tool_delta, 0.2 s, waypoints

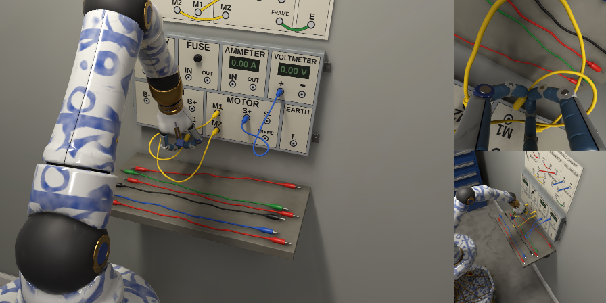R -96 531 1016, 12 91 39, -96 1 28, 2, tips 0 -14 133, 2 2 133, -10 6 132. Base. Camera 1456, 2 47 88, 100 -5 0

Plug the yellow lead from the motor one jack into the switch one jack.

R492499498501500498498t500503498i495497496m503498498 B500500500
